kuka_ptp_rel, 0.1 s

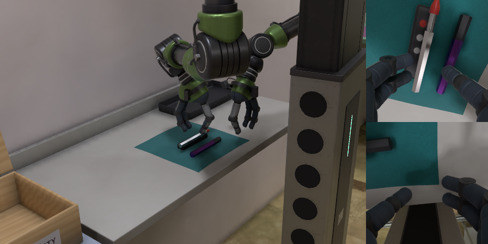R joints -56 -40 110 27 -37 138, 145 -72 52, 0 -1 -100, -15 -99 1, 36, tips 0 -27 145, 12 26 146, -12 26 146. L joints -37 -12 96 26 -112 40, 255 28 64, 4 -5 -100, -100 0 -4, 35, tips 0 27 145, 12 -25 147, -12 -25 146. Torso joints 845. Base. Camera -427 1131 642, 50 -77 -40, -84 -53 -3

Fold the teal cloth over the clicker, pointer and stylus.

R: PTP_REL {A1 -0.29, A2 -0.01, A3 0.04, A4 -0.29, A5 0.10, A6 0.46}
R: GRIP(35.5)
L: PTP_REL {A1 1.79, A2 -2.31, A3 1.43, A4 2.28, A5 3.22, A6 5.01}
L: GRIP(36.0)
